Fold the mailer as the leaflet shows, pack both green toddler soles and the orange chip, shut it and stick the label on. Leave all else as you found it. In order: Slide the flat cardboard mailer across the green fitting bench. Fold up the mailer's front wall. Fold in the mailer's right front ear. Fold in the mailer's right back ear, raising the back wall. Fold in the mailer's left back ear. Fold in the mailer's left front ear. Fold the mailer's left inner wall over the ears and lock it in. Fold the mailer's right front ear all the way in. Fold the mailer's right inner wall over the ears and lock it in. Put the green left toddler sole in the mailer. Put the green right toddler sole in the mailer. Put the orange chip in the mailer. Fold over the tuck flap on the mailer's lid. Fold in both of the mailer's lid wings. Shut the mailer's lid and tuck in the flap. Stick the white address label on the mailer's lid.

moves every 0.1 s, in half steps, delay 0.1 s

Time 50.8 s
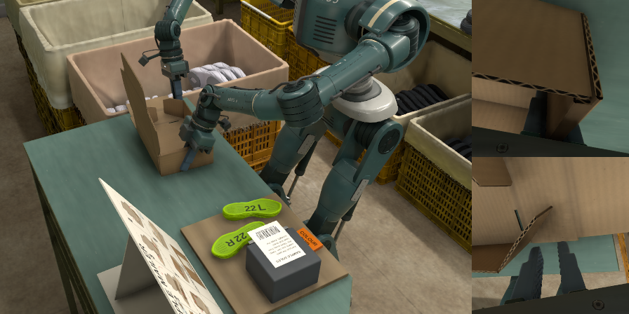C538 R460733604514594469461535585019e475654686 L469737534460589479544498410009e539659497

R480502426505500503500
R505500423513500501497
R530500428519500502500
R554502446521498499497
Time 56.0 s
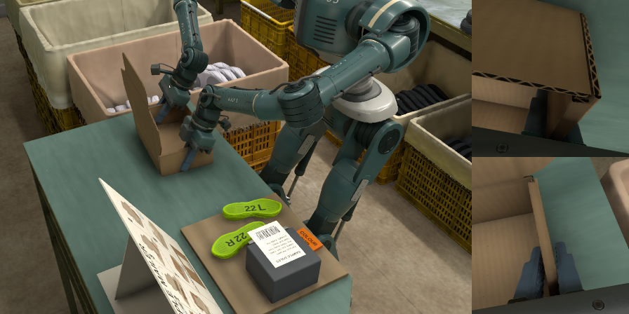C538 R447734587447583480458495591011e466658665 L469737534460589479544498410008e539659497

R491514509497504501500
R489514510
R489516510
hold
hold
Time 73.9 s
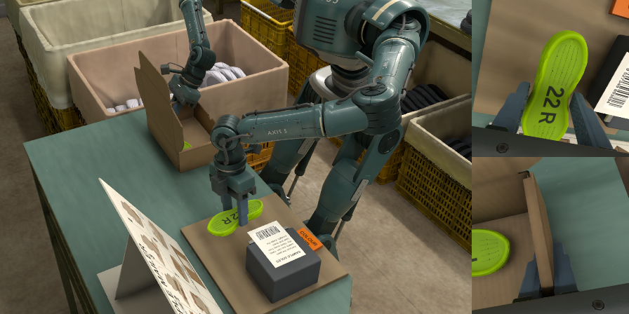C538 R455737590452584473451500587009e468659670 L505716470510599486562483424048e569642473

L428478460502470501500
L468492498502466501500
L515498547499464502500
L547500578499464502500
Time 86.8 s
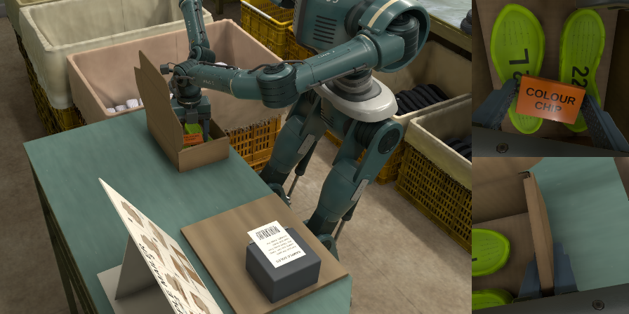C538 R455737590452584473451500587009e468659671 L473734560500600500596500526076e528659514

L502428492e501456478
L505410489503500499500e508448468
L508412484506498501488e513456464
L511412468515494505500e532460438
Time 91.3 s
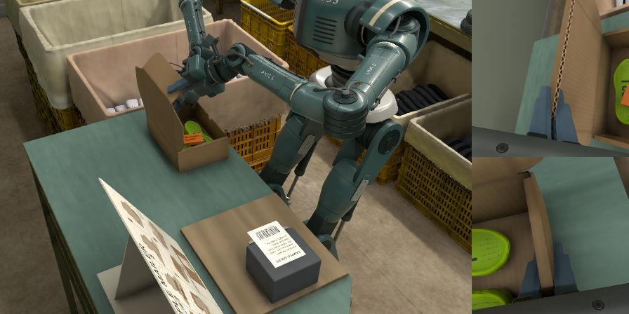C538 R455737590453584474452500588009e468659670 L463684544416551518554579530002e560656478

L501514498484500534500
L499516497485500533500
L499516497485500533500
L499516497485500533500
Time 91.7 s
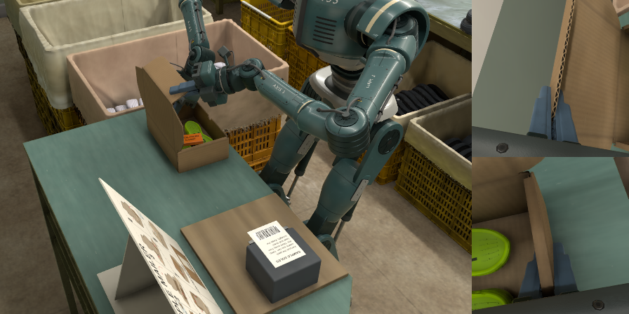C538 R455737590453584474452500588009e468659670 L464685544405530513532593517002e564668480

L499518497485500533500
L497518496485500533500
L495518496485500533500e525552518
L495518496485500533500e521548521
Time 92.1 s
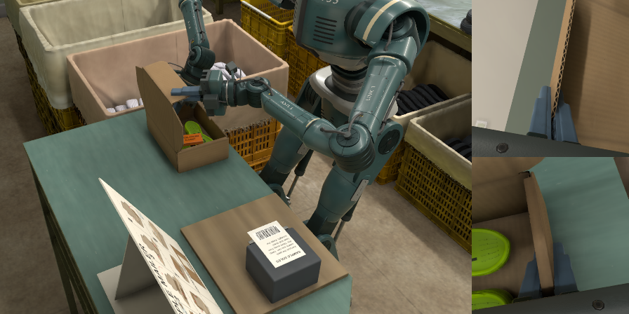C538 R455737590453584474452500588009e468659670 L464686544401507510507600503002e569680483

L497518496487498527540
L500512496500498504540
R496506505504498511525 L500506491512498479540
R496502505 L501496489518500466534
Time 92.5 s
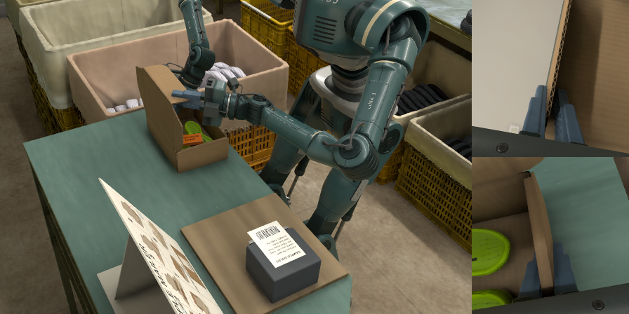C538 R455737590452584474452500588009e468659670 L464688544401496510495600498020e570683484

R498492504 L503496488519500465500
R508464506 L509494480518500466500
R515430509 L517492473518500466500
R516412512501496503500e504456529 L523490465518500466500
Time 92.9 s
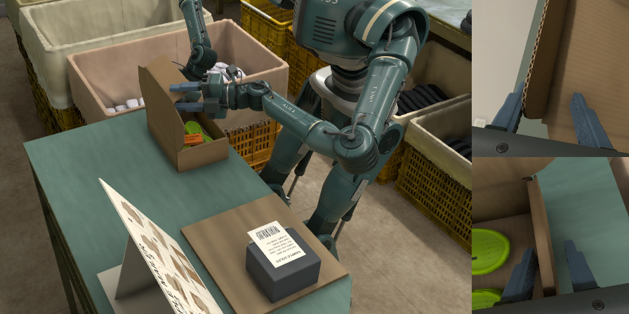C538 R455732591450583475451497587034e468657673 L466686541402518511520597511049e570672478

R512414512503488499504 L522490462518500466500
R500430513504476497500 L522492462518502466500
R492446512506468496500 L522494464516502466500
R486458511506464496500 L517496468516500466500
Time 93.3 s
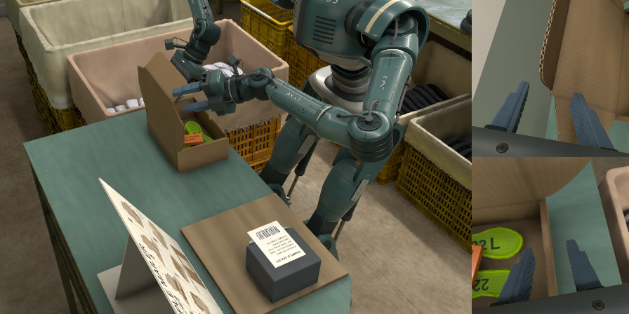C538 R457715594453583471441496581038e471647682 L471684533409539515542588523049e575657472

R485462508506462496506 L510500474518500466500
R483464508506462496500 L504506482519500465500
R483464508506462496506 L501508485519500465500
R483464508506462496500 L499508488518500466500
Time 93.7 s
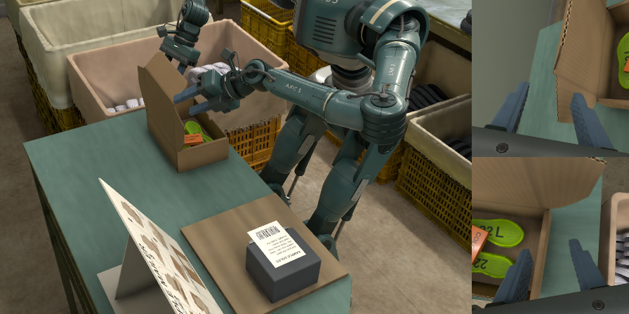C538 R454707595465586463421494561048e476643689 L473684528421558522561571534049e575645471

R482464509506462496500e510494511 L498510490518500466500e481464507
R483466508506462496500e510484511 L497512492516498466500e477470511
R484466506506462496500 L494512493514498465500
R483464503506462496500 L495516496513498464500
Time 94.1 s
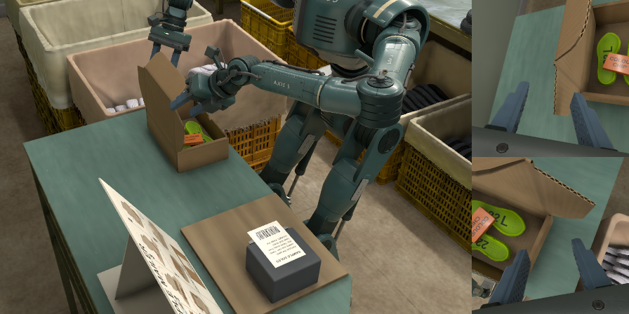C538 R451700597478588459407494538050e478640692 L472686525437572529576550542049e570639473

R482464500506462496500 L495514497512498466500
R481466498506462496500 L494520499508498464500
R481466498506462496500 L492522503504498462500
R482468496506460496500 L493522506500496462500
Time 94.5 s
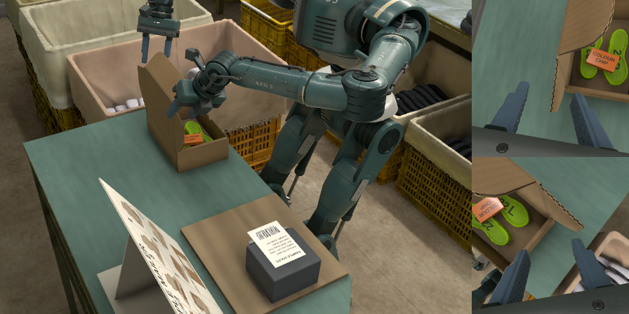C538 R447692597491591459401496511050e476638689 L471689525456583534585526546049e561639477

R481470493506460496500 L492524507496496463500
R479474488505462498500 L492524507496496463500
R478480485505462498500e476484458 L492522507497496465460e445492542
R476490480508462497500 L496514505497498479460
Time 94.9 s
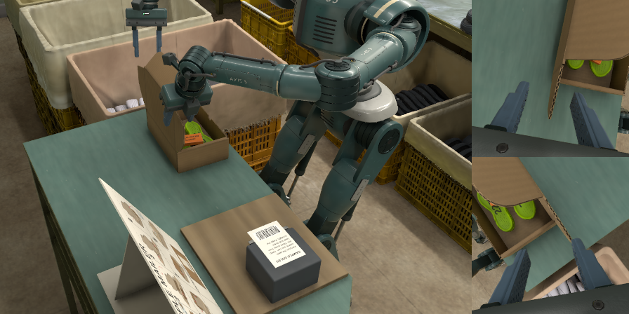C538 R442686595505592462402498482050e472635682 L469694526480593532588502548049e549638485

R477498474508462497500 L497504501497500492460
R480512468506464496500 L501500498500500500460
R483526465505468498500
R494546471503480499500
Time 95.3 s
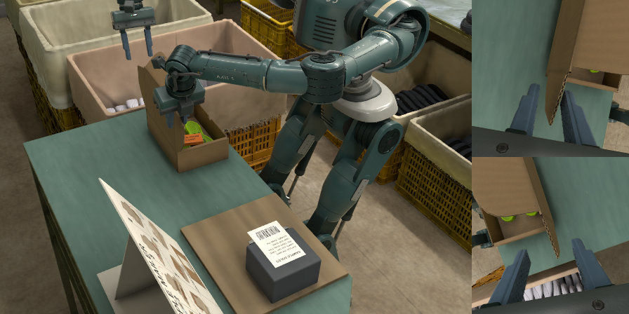C538 R438687590517594469410502457050e466635669 L469695527486594531587497549017e547637486

R504554478502492501500
R505538489
hold
hold
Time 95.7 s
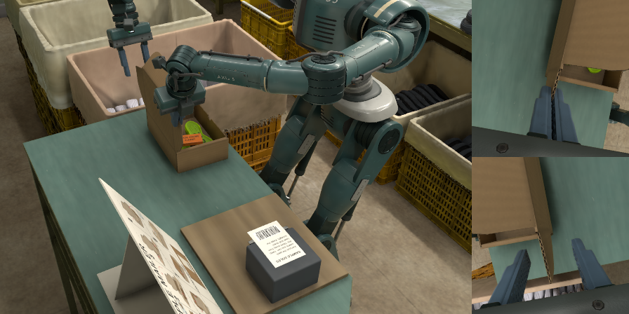C538 R438696586519594472413503451050e465638666 L469695527485594531587497549001e547637486

R500500500500500500460
R500500500500500500460
R500500500500500500460
R500500500500500500462
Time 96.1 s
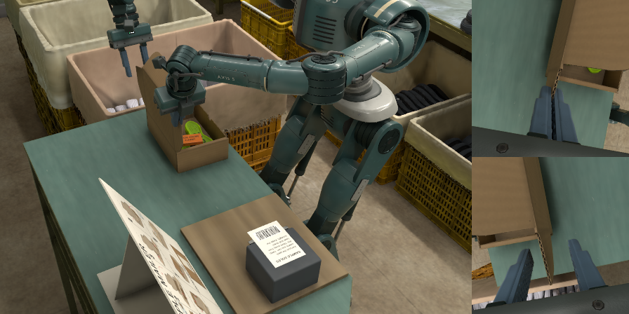C538 R438696586519594472413503451033e465638666 L469695527485594531587497549001e547637486

hold
hold
hold
hold
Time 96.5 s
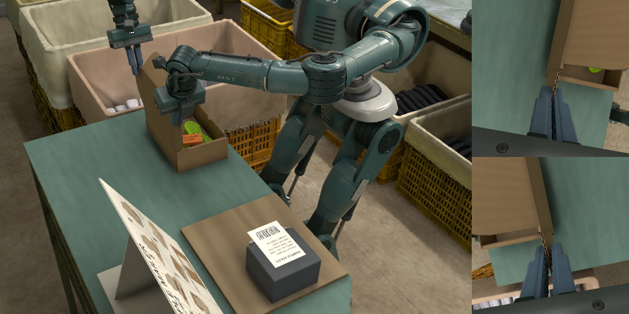C538 R438696586519594472413503451002e465638666 L469695527485594531587497549001e547637486

hold
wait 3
R503498499
hold
R503498499
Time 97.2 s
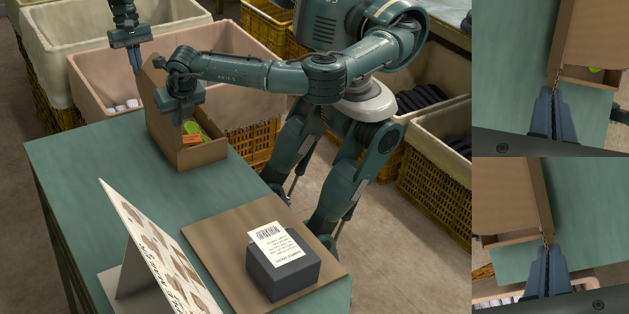C538 R438695586519594472413503451001e465638666 L469695527485594531587498549001e547637486

L502500501
hold
hold
Le501518498
Le499542497
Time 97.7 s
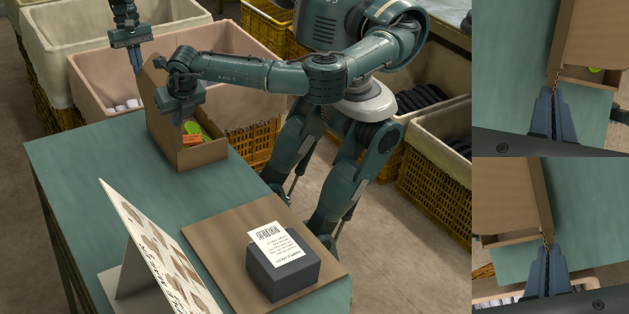C538 R438695586519594472413503451001e465637666 L469695527485594531587498549001e548639486

Re500500500 L499500502e500556500
Le498558504
Le497556507
Le497560512
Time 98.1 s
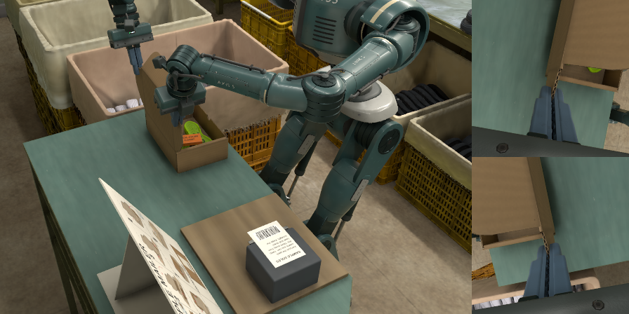C538 R438695586519594472413503451001e465638666 L469695527485594531587498549001e548650486

Le494562517
Le495558520
L499500502e493556523
Le492554527
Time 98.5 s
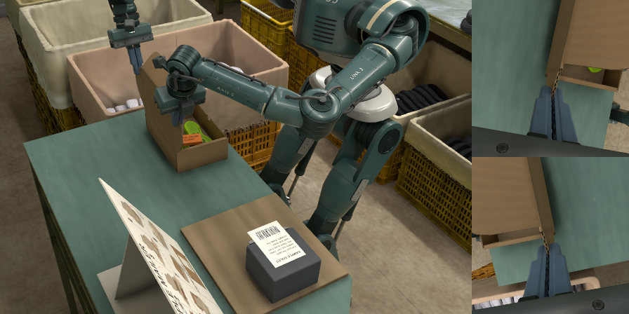C538 R438695586519594472413503451001e465637666 L469695526485594531587498549001e547662490

R500500500 Le489554532
Le490550535
R500500500499504502500 L501500503500496500500e494544532
R505500503499518502500 L505500504499482502500e505530513
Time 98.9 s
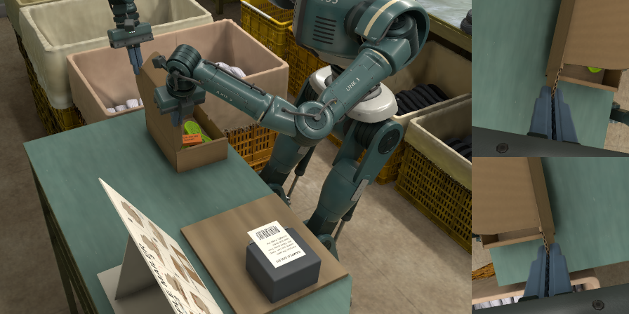C538 R438695586519594472412503452001e465637666 L469695526485594530587498550001e545672496

R509500504498532504500 L509500509499470502500
R514500504498538504500 L511500510499462502500
R514502504496538503500 L511500510499460502500
R512502503496538503500e513488528 L509500509499460502500
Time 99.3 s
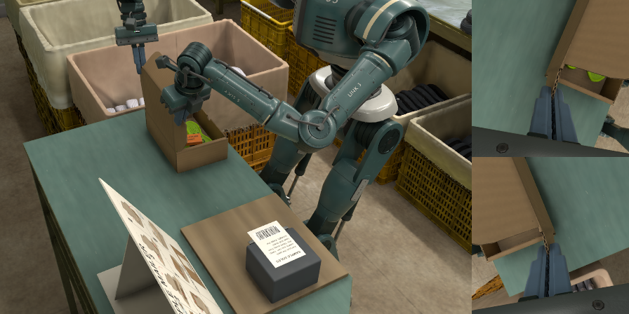C538 R441695587509594467403500475001e467637672 L471695528476594524572500570001e548677496

R510500502498540504500e511486523 L506500510501462503500
R510500502498540504500 L506500510501462503500
R511502501496540503500 L506500510502460501500
R511502501497540501500 L507502512502460501500
